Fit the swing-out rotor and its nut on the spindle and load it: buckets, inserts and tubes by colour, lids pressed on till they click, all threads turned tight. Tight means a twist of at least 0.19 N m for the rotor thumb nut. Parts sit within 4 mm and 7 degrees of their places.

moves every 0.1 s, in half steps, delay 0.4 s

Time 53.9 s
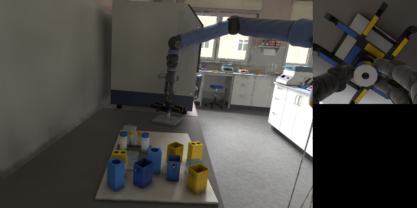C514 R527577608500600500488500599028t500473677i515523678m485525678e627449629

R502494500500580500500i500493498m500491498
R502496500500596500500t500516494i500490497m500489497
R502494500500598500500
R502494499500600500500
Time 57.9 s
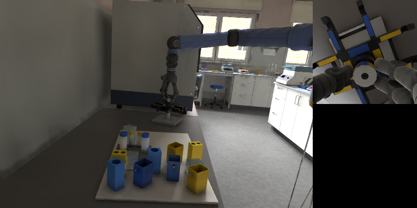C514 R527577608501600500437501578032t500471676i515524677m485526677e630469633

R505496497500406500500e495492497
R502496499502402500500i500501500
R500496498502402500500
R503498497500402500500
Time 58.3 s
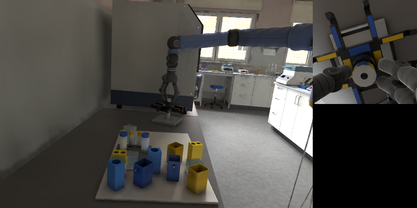C514 R527577609500600500424500565039t500468676i515530678m485530678e630469633

R503496497500404500500e495488497
R502496499500402500500
R502494499502402500500
R502496499502402500500
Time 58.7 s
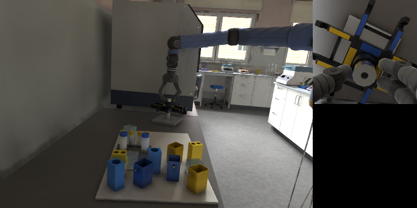C514 R527577608500600500400500497040t500468676i515531678m485530678e630467633

R503496497500402500500e495488497
R503496497500404500500
R503496497502404500500
R502496499502404500500
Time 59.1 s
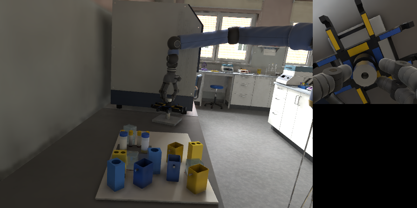C514 R528577609500600500427500431040t500468676i515531678m485530678e630465632

R502496499500402500500e491490494
R502496499500402500500
R501496496500402502500
R503496497500404502500e491492494
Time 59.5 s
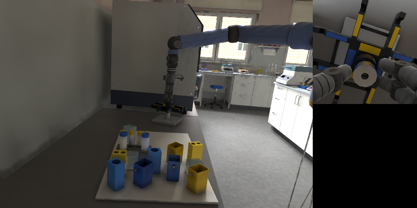C514 R528577609500600500500500400040t500468676i515531678m485530678e629462632

R504496499502402500500
R502494499502402500500
R502496499500402500500e491490494
R502496499500404500500
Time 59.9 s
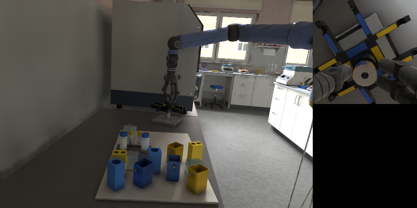C514 R527577608500600499560499420040t500468676i515531678m485530678e629460631

R502496499501404502500
R503496497501402502500e493488494
R502496499500402500500
R501494496500402500500
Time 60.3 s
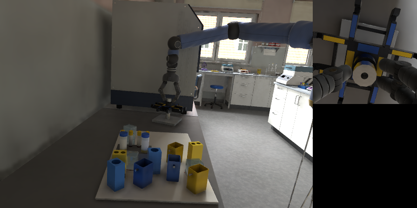C514 R527577609501600500599499489040t500468676i515531678m485530678e628456631

R503498497500404500500e490488491
R502496499502402500500
R502494499501402502500
R504496499500402500500
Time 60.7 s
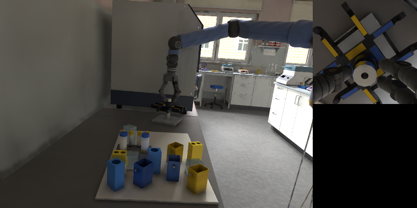C514 R527577608500600500581500558040t500468676i515531678m485530678e628454630

R504496499500404500500i500499500m500499500e486484488
R501496496500432500500t500509500i500491500m500490500
R501496496500468500500t500511500i500489500m500488500e496508499
R503498497500490500500t500511500i500489500
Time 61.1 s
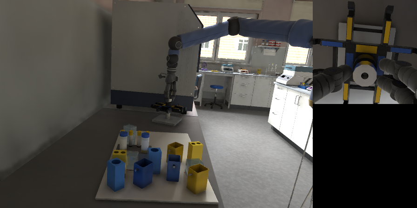C514 R528577609500600500521500598040t500468676i515531678m485530678e627450629

R504498501t500500499i500501499m500501499
Rt500506496i500499498m500496497
Rt500513494i500494497m500491496
Rt500515494i500492497
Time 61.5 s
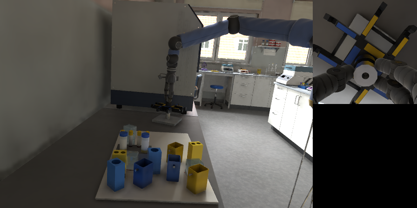C514 R527577608500600500489500599026t500474677i515522678m485523679e627449629

R502494499500530500500t500517495i500491497m500489497
R502494499500570500500
R504496501500594500500i500491498
R504496501500598500500e498518501
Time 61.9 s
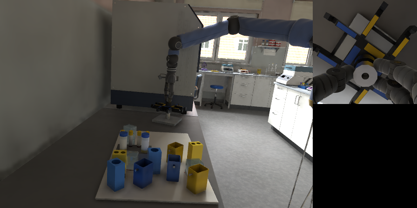C514 R527578608500600500489500599025t500474675i515521677m485522677e627449628

R504496501500600500500
R504496499500602500500i500491497
R504496499500602500500
R504496499500600500500e494516499
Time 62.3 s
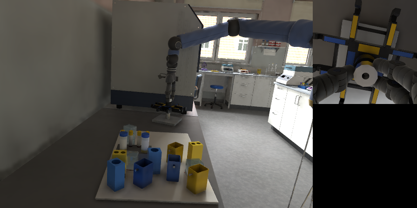C514 R527577608500600499546500589025t500474676i515521677m485522677e628453630

R504496499500600500500
R504496499500600500500
R504496499500600500500
R504496499498600500500e496514499
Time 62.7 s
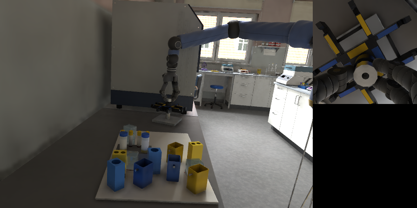C514 R527577608500600500594500535025t500474676i515521677m485522677e628456631

R505496497498600500500
R505494497500600498500
R505494497500600498500
R503496497500600500500e496514499
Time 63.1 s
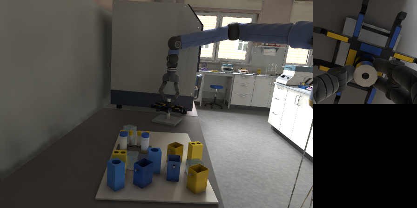C514 R527578609500600500596500472025t500474676i515521677m485522677e629459631

R503494497500600500500
R503494497498600500500
R503496497498598500500e498510500
R503494497500598500500
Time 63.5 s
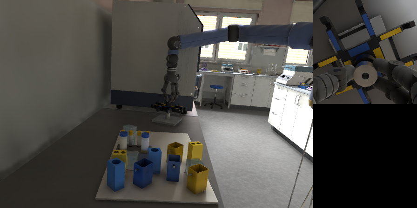C514 R527578609500600500553500415024t500475676i515521677m485522677e629461632

R503494497500598500500
R501496496500598500500
R501494496500598500500e496512499
R501494496498598500500
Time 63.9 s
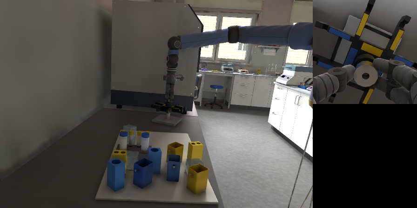C514 R528577609500600500473500404024t500475676i515521677m485523678e630464632

R501494496498598500500
R500494498500598500500e495512497
R500494498500598500500
R500494498500596500500
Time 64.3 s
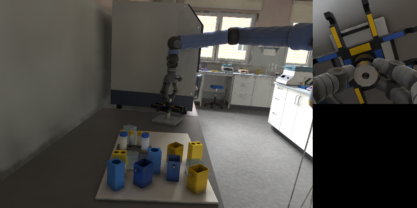C514 R528578609500600500421500439024t500475676i515521677m485523678e630466632

R500494498500598500500e498508501
R500494498500598502500
R500494498500598502500
R500494498500578500500t500508497i500495498m500494498e494506499
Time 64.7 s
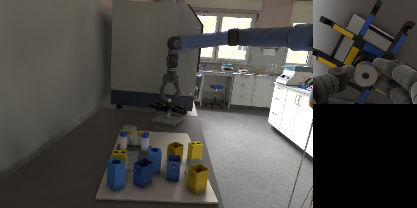C514 R528578608501600500401501515024t500475676i515521677m485523678e630469633

R500494500500540500500t500499500i500499500m500499500
R500494500500514500500t500498500i500502500m500502500
Rt500498500i500503500m500503500e496494499
Rt500498500i500505500m500504500
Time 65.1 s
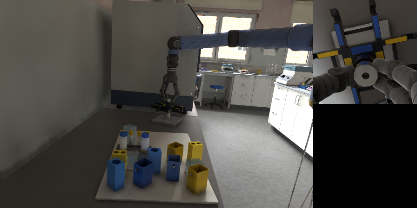C514 R528578608500600500432500574025t500475676i515521677m485523678e630470633

Rt500496500i500507500m500506500
Rt500495500i500506501m500505500
Rt500498500i500505501m500504500
R505496497500494500500
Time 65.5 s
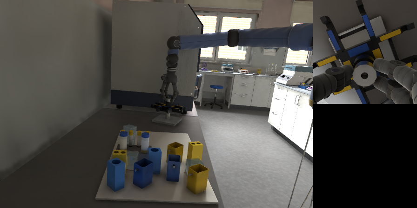C514 R527577608500600500437500578030t500471676i515523677m485525678e630469633

R505498497500460500500
R503498497502422500500e493492496
R503498497502406500500i500501500
R501496496500404500500
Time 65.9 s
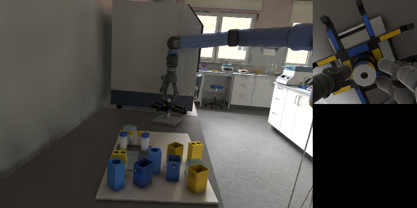C514 R528577609500600500436500577040t500467677i515530678m485531678e630469633

R502498499500402500500e495494497
R502496499500402502500
R503496497500402500500
R505496497502402500500e491490494
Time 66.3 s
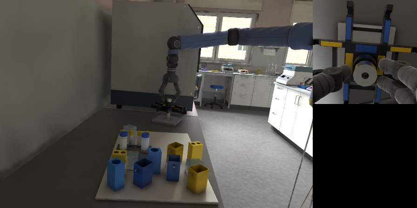C514 R528578608501600500403500523041t500468677i515531678m485531678e630467632

R503498497502402500500
R500494498500402500500
R502494499500404500500
R503496497500404500500e495488497
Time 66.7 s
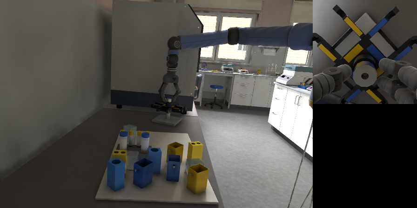C514 R528578608500600500412500452041t500468677i515531678m485531678e630465632

R503496497502402500500
R503496497502402500500
R502498499500402500500e495496497
R500496498500402502500
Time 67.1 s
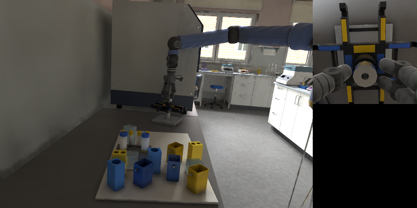C514 R528578608500600500466500406041t500468677i515531678m485531678e630463632

R500496498500404502500e491490494
R504496499502404500500
R502494499502402500500
R503496497500402500500e493486494
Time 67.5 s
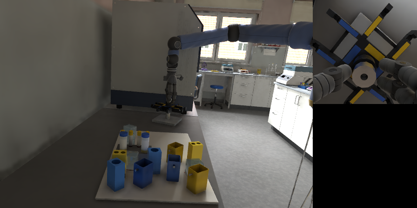C514 R528578608500600500538500407041t500468677i515531678m485531678e629460632

R503498497500402500500
R502496499502402500500
R504496499502404500500
R502496499500402502500e493488494
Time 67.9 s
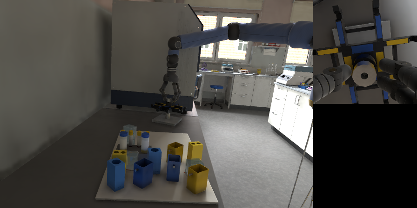C514 R528578608500600500590500456041t500468677i515531678m485531678e628457631

R500496498500402502500
R503494497500402500500
R503496497502404500500e490486491
R502496499502404500500
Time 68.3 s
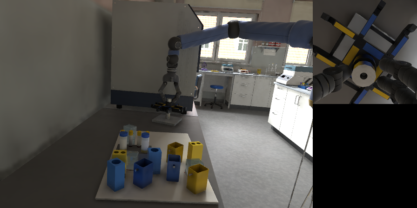C514 R528578608500600500598500518041t500468677i515531678m485531678e628456630

R504496499500402500500
R503496497500402500500e492486492
R502496499500406500500t500502500i500498500m500498500
R502494499500434500500t500511500i500489500m500489500
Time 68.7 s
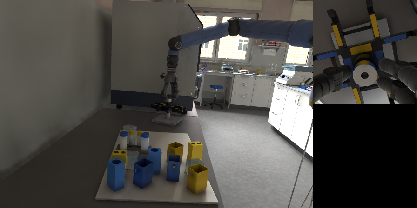C514 R528578608500600500554500584041t500468677i515531678m485531678e627451629

R503496497500470500500t500512500i500488500m500488500
R503498497500492500500t500501500i500500499m500501500e494512499
Rt500503498i500501499m500501499
Rt500509495i500495497m500496497
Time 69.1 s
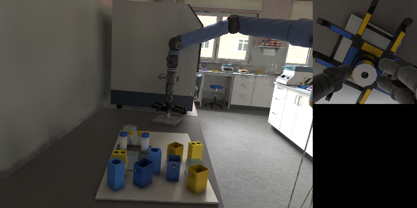C514 R528578608500600500493500600035t500471677i515528678m485528678e626447628

Rt500516493i500490496m500490496
R502496499502504500500t500515494i500491497
R502494499500534500500t500516495i500489498m500491498
R502494500500572500500
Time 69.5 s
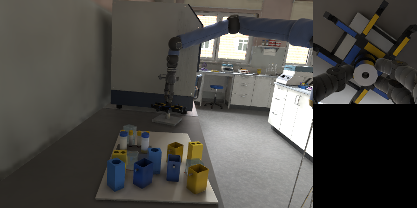C514 R528578608500600500489500599030t500473677i515525677m485525678e626448628

R502494500500592500500i500489497
R502494500500598500500e498518501
R502494500500600500500
R502494499500600500500
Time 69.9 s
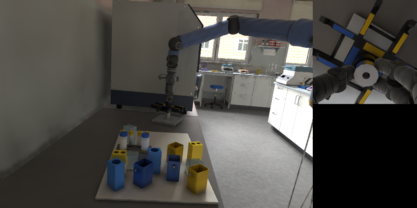C514 R528578608501600500514500599025t500475676i515523677m485521677e627450629

R504496501500600500500
R504494501500600500500e500516502
R504494499500600500500
R504494499500600500500
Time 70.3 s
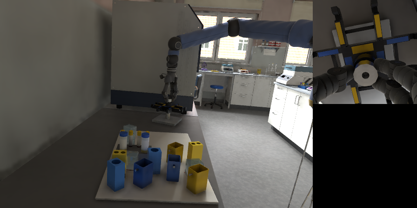C514 R527578608500600500576500565025t500474676i515522677m485521677e628454630

R504494499500600500500e496514499
R506494499500600500500
R506494499500600500500
R506494499500600498500
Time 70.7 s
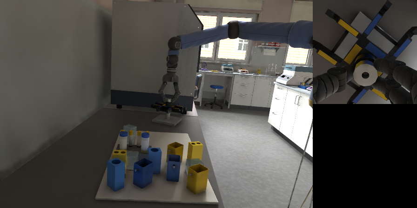C514 R527578608500600500600500507025t500474676i515522677m485521677e628456631

R507494498499600498500e496512499
R507494498498598500500
R507494498500598500500
R507494498500598498500
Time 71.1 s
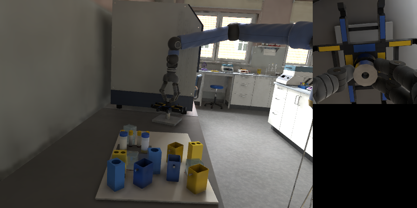C514 R527578608500600500579500438025t500474676i515522677m485521677e629459631

R505494495500600498500e491514496
R505494495498600500500
R505494495498600500500e498508500
R505494495500600500500
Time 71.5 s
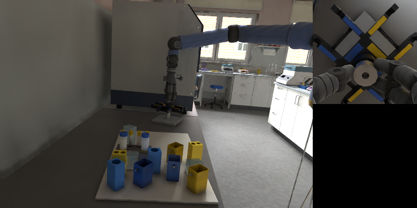C514 R527578609500600500509500400025t500474676i515522677m485521677e630463632

R506494493500598500500
R504494493498598500500
R503494495498598500500e491512494
R503494495500598500500
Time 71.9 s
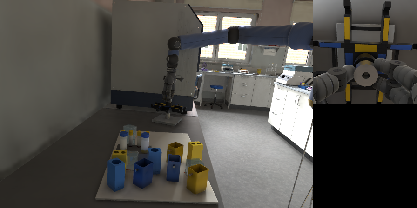C514 R527578609500600500448500415025t500475676i515523677m485521677e630464632

R501494494500600500500
R501494494498600500500e496510499
R501494494498600500500
R501494494500600500500
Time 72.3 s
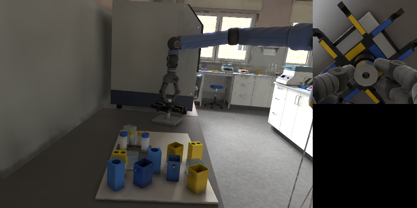C514 R528578609500600500402500479025t500475676i515523677m485521677e630467633

R501494496500598500500m500492497
R501494496500574500500t500507498i500495499m500496499e494504499
R501494496500538500500t500499500i500501500m500501500
R499494498500514502500t500498500i500502500m500502500e495492495
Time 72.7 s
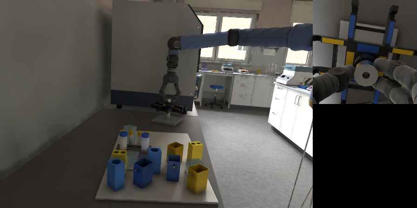C514 R528578609500600500414500551025t500475676i515523677m485521677e630469633

R500494498t500497500i500503500m500503500
Rt500497500i500504500m500503500
Rt500496499i500505500m500506500
Rt500497500
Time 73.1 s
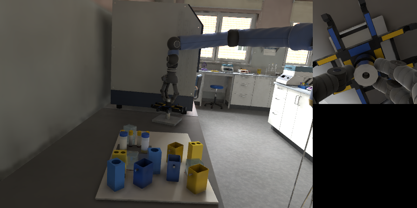C514 R528578608500600500436500577027t500473677i515524678m485523677e630469633

Ri500503500m500505500
R503496497500474500500m500503501
R503496497500436500500
R502496499500414500500
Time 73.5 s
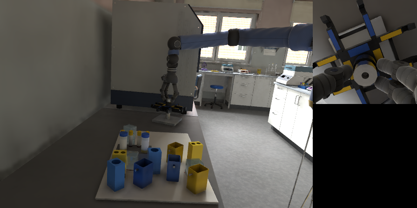C514 R528578608500600500437500577036t500469676i515528678m485527677e631468633

R502498499502408500500e493492496
R500498498502404500500
R501496496500404500500
R503498497500406500500e495494497
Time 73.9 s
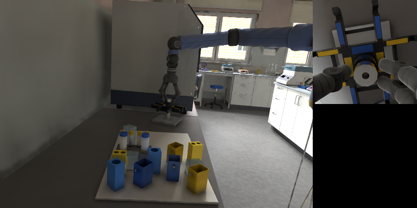C514 R528578608500600500412500547040t500468677i515530678m485531678e630468633

R502496499502406500500
R502494499502404500500
R502494499500404500500e495490497
R502496499500402500500
